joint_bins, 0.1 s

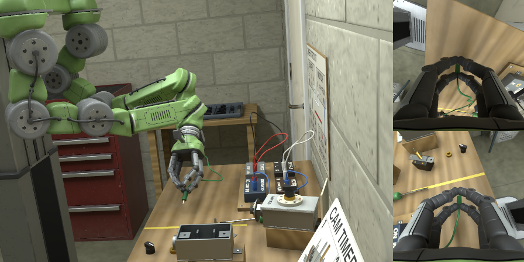R joints -36 -14 82 22 71 161 -32, 418 -125 79, -6 -71 -70, -98 19 -11, 0, tips 18 -6 146, 18 5 147, -18 9 147, -18 -7 148. L joints -3 -46 83 71 57 -134 -109, 404 155 74, 4 -12 -99, 96 29 1, 0, tips 18 4 147, 18 -6 147, -18 -10 147, -18 6 146. Torso joints 762. Base. Camera 649 -1298 544, -15 96 -25, 99 12 -10

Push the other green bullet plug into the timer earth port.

129 132 126 134 134 132 131 0 128 128 128 128 128 128 128 128 128 128 128 128 131 130 129 126 127 132 136 0 128 128 128 128 128 128 128 128 128 128 128 128 128 128 128 128
